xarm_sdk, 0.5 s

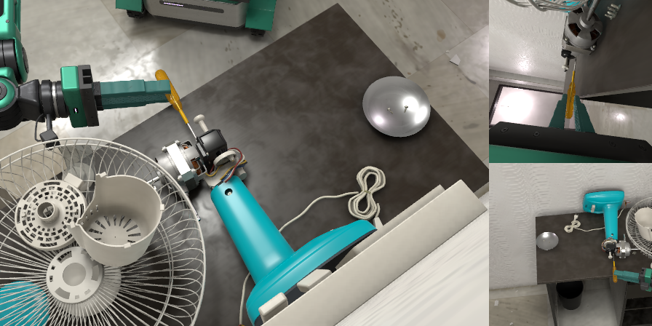R 979 146 30, -34 93 -16, 10 -14 -99, 17. Camera 1404 372 901, -34 -6 -94, -17 98 0
arm.set_servo_cartesian([978.8, 146.0, 30.3, -99.4, -2.8, 20.5])
arm.set_gripper_position(114)

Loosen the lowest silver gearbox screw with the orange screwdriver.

arm.set_servo_cartesian([982.7, 149.7, 31.1, -99.4, -2.8, 20.5])
arm.set_gripper_position(55)
